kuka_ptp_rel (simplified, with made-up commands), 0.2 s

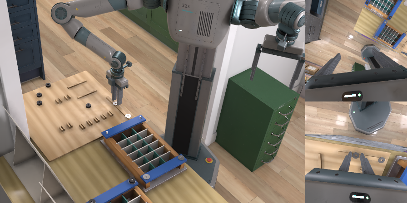R joints 62 67 -123 137 34 -64 -58, 265 -334 900, 0 0 -100, 56 83 0, 35. L joints 138 48 -120 92 -60 97 -143, 576 358 1454, 0 0 -100, 0 -100 0, 128. Torso joints 924. Base. Camera 1837 224 2320, -74 -17 -65, -28 96 7

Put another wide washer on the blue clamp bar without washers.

R: PTP_REL {A1 -0.57, A2 -0.39, A3 0.02, A4 -0.68, A5 -0.45, A6 0.39, A7 0.21}
